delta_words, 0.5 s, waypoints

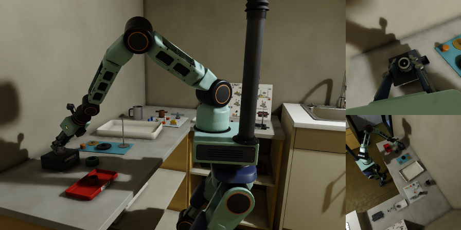R -502 389 1007, -65 70 30, 42 0 91, 38. Camera 494, 0 24 97, 100 -1 0

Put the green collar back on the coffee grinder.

R up 1 tipaway 0 open 20
